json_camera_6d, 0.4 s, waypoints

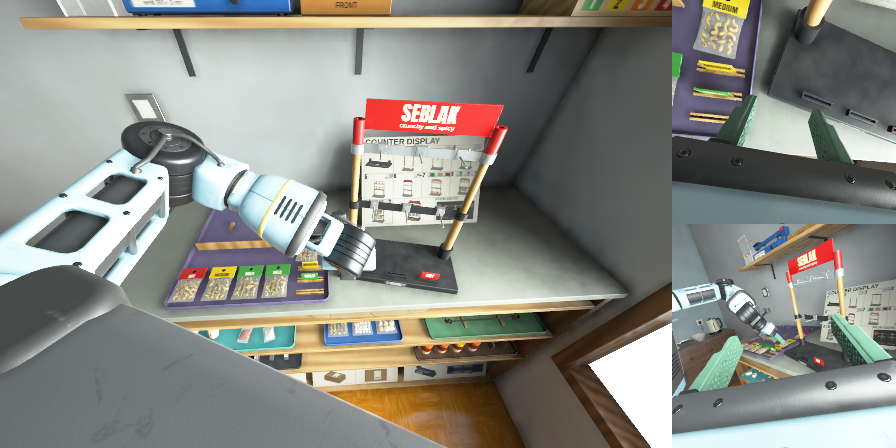R 459 153 265, -70 -60 39, 70 -47 53, 101. L 27 99 606, 2 26 96, 100 1 -2, 60. Base. Head 21 42. Camera 585, 0 -74 -67
{"right": {"position": [0.459, 0.153, 0.265], "rotation": [0.136, -0.646, -0.751, 0.702, -0.473, 0.533], "gripper": 0.101}, "left": {"position": [0.027, 0.099, 0.606], "rotation": [0.019, -0.965, 0.263, 1.000, 0.013, -0.023], "gripper": 0.060}, "base": [0.000, 0.000, 0.000], "head": [0.362, 0.734]}

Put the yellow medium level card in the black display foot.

{"right": {"position": [0.458, 0.153, 0.265], "rotation": [0.135, -0.646, -0.752, 0.702, -0.473, 0.533], "gripper": 0.101}, "left": {"position": [-0.082, 0.099, 0.649], "rotation": [-0.052, -0.963, 0.263, 0.998, -0.042, 0.043], "gripper": 0.060}, "base": [0.000, 0.000, 0.000], "head": [0.363, 0.734]}
